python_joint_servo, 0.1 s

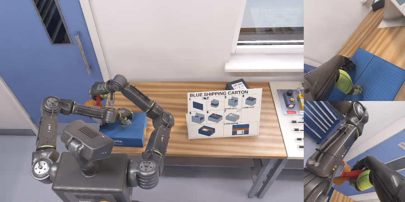R joints 75 12 -49 92 78 -76 -22, 490 83 1166, 24 20 -95, 3 98 22, 17, tips 15 31 124, 22 63 125, 3 63 125, -13 59 122, -28 60 109. L joints 99 13 -119 100 52 -50 85, 489 -42 938, 0 -1 -100, -91 41 -1, 60, tips 14 -8 124, 21 -83 125, 4 -82 125, -13 -85 122, -28 -87 109. Torso joints 469. Base. Camera -432 -346 2331, 61 9 -79, 6 -100 -7
right.servo_j([1.317, 0.217, -0.851, 1.599, 1.365, -1.330, -0.390])
right.gripper.move(0.017)
right.move_thumb(0.015, 0.031, 0.124)
right.move_index(0.022, 0.063, 0.125)
right.move_middle(0.003, 0.063, 0.125)
right.move_ring(-0.013, 0.059, 0.122)
right.move_little(-0.028, 0.060, 0.109)
left.servo_j([1.734, 0.221, -2.071, 1.751, 0.907, -0.879, 1.481])
left.gripper.move(0.060)
left.move_thumb(0.014, -0.008, 0.124)
left.move_index(0.021, -0.083, 0.125)
left.move_middle(0.004, -0.082, 0.125)
left.move_ring(-0.013, -0.085, 0.122)
left.move_little(-0.028, -0.087, 0.109)
torso.move(0.469)
base.move(0.000, 0.000, 0.000)

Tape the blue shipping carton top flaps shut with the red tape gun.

right.servo_j([1.310, 0.219, -0.853, 1.610, 1.367, -1.327, -0.379])
right.gripper.move(0.002)
right.move_thumb(0.019, 0.051, 0.117)
right.move_index(0.021, 0.049, 0.121)
right.move_middle(0.004, 0.054, 0.121)
left.servo_j([1.718, 0.219, -2.079, 1.750, 0.884, -0.879, 1.495])
left.gripper.move(0.059)
left.move_thumb(0.015, -0.011, 0.125)
left.move_index(0.021, -0.084, 0.125)
left.move_middle(0.004, -0.084, 0.126)
left.move_ring(-0.012, -0.084, 0.122)
left.move_little(-0.027, -0.086, 0.109)
